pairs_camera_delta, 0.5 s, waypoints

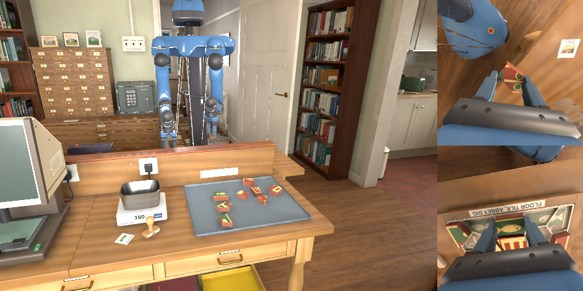R -320 28 1708, 0 94 33, 96 -9 26, 57. L -52 -89 1866, 0 94 33, 65 26 -72, 53. Base. Camera 642, 0 -94 -34

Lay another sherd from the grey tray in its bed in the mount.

R: position x=+0 y=-6 z=-2 rotation rx=+0.2 ry=+0.0 rz=-0.1 grip=+15 | L: position x=+0 y=+0 z=+0 grip=-10 | base forward=+0 left=+0 turn_left=+0.0
